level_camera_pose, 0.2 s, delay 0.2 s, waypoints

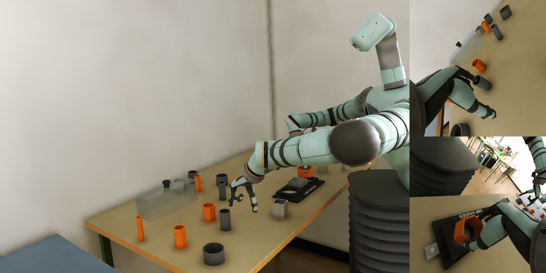R 380 432 1283, 12 99 3, -20 5 -98, 35, tips 13 7 104, 13 70 106, 5 38 53. L 80 418 922, 0 100 0, 78 0 -63, 50, tips 12 4 104, 12 -82 105, 5 -36 62. Base. Camera 507, -2 20 98, 100 8 0
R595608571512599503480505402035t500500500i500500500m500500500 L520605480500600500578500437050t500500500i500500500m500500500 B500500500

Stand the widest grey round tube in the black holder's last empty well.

R595609571512599503480505402019t501515499i501485499 L512604469500600500575500434050
